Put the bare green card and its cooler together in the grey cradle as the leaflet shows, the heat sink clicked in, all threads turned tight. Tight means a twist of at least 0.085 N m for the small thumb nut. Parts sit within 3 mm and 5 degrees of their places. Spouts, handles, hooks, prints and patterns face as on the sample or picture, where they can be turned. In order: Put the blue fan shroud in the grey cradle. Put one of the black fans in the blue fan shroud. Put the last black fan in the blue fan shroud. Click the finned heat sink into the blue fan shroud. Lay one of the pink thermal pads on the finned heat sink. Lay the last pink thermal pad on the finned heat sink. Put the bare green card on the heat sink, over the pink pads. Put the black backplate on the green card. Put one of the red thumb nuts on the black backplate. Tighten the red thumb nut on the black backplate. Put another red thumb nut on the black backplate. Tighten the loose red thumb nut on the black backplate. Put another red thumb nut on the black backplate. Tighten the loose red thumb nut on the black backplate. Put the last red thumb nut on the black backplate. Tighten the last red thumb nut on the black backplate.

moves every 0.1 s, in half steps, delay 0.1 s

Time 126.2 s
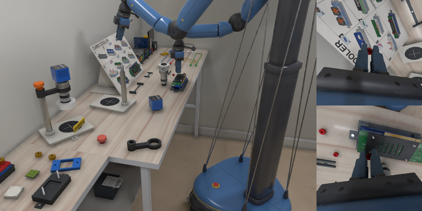C527 R526648644500600500512500401012e604574634 L442595638471594517539528412013e521574593

R500512498
R500510500
R500506500
R500502500
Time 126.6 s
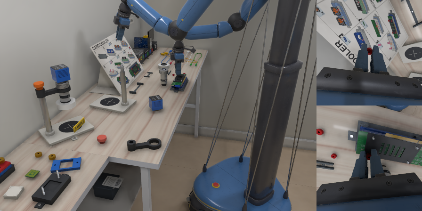C527 R526650644500600500512500401012e603574634 L442595638471594517539528412013e521574593

hold
hold
R500502500500544500500
R500502500500588500500
R500504500500604500500
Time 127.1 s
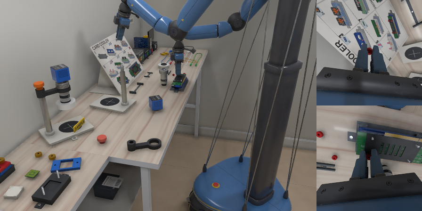C527 R526650644500600500489500401012e603574634 L442595638471594517538528412013e521574593

R500504500500606500500
R502504500500604500500
R502504500500604500500
R500504500500604500500
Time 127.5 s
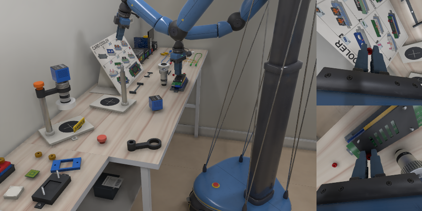C527 R526650644500600500416500446012e603574634 L442595638471594517538528412013e521574593

R500504500500604500500
R502504500500606500500
R502504500500606500500
R502504500500604500500
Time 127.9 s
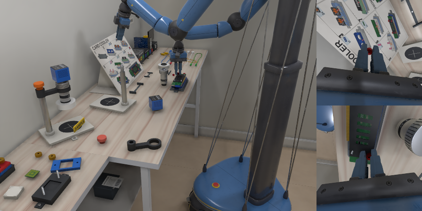C527 R526650644500600500401500512012e603574634 L442595638471594517538528412013e521574593

R502504500502604500500
R502504500502606500500
R502504500500606500500
R502504500500604500500
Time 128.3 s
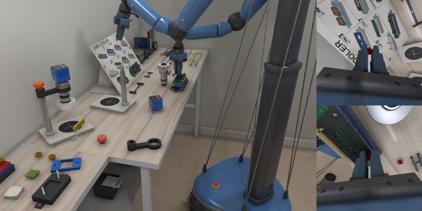C527 R526650644500600500447500585012e603574634 L442595638471594517538528412013e521574593

R502504500500596500510
R500504500500560500507
R500504500500522500500
hold
